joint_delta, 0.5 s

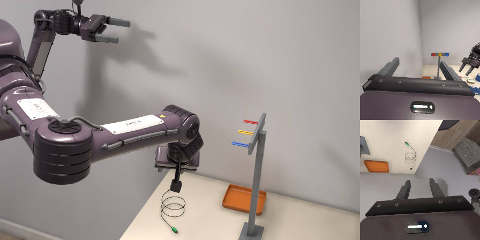R joints 19 91 -31 108 -55 30 -126, 426 -321 334, 17 61 -77, -87 46 17, 50. L joints 21 24 13 138 -73 -20 -114, 485 98 619, 71 -70 -7, -70 -69 -18, 110. Torso joints 901. Camera -39 -1101 987, 47 74 -48, 85 -53 0

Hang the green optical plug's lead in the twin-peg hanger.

R640248352220360448155490 L496499502501501501497500 T501
